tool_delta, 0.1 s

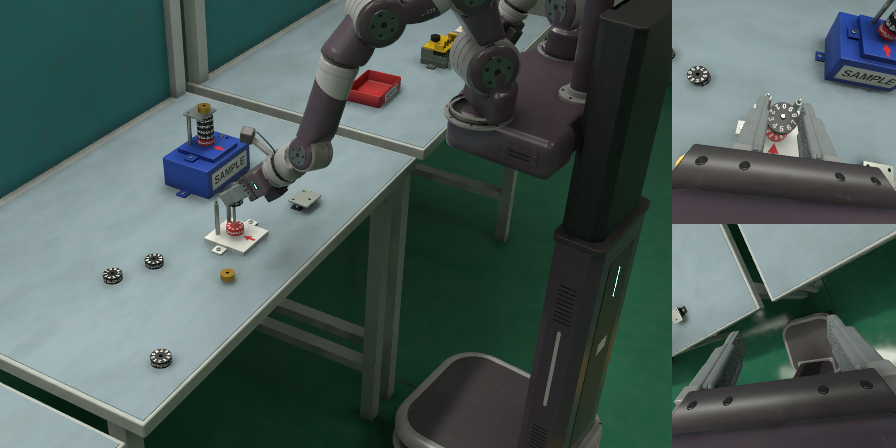R 347 866 1991, -43 90 2, 67 30 68, 94. L -177 967 1563, -67 63 38, 49 0 87, 35. Base. Camera 1925, 1 55 83, 100 -2 0

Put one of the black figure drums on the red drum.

R500500500 L495501503500500500490 B500500500
